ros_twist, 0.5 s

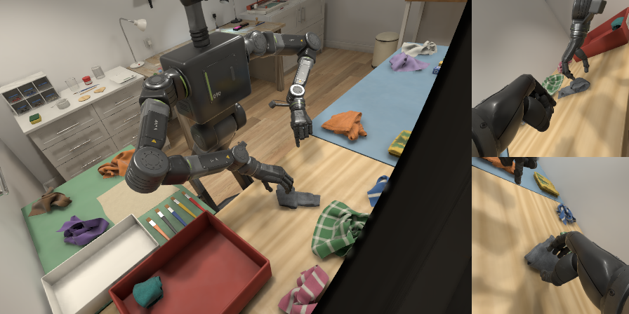R 356 -62 860, 10 10 -99, 69 71 14, 46, tips 15 18 124, 21 79 126, 4 79 125, -12 76 122, -28 78 109. L 308 129 919, 35 -36 -87, -61 61 -50, 0, tips 21 -44 80, 18 -48 125, 6 -44 74, -10 -40 66, -22 -38 60. Base. Camera 843 -561 1619, -63 44 -64, 68 72 -17

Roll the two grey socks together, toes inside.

right_twist: {linear: {x: 0.010, y: 0.012, z: 0.014}, angular: {x: 0.09, y: -0.08, z: 0.00}}
right_gripper: {position: 0.046}
right_thumb: {thumb_x: 0.000, thumb_y: -0.016, thumb_z: 0.002}
right_index: {index_x: 0.000, index_y: 0.005, index_z: 0.002}
right_middle: {middle_x: 0.000, middle_y: 0.000, middle_z: 0.002}
right_ring: {ring_x: 0.000, ring_y: 0.007, ring_z: 0.000}
right_little: {little_x: 0.000, little_y: 0.007, little_z: 0.000}
left_twist: {linear: {x: 0.000, y: 0.000, z: 0.000}, angular: {x: 0.00, y: 0.00, z: 0.00}}
left_gripper: {position: 0.000}
left_thumb: {thumb_x: 0.000, thumb_y: 0.000, thumb_z: 0.000}
left_index: {index_x: 0.000, index_y: 0.000, index_z: 0.000}
left_middle: {middle_x: 0.000, middle_y: 0.000, middle_z: 0.000}
left_ring: {ring_x: 0.000, ring_y: 0.000, ring_z: 0.000}
left_little: {little_x: 0.000, little_y: 0.000, little_z: 0.000}
cmd_vel: {linear: {x: 0.000, y: 0.000}, angular: {z: 0.000}}
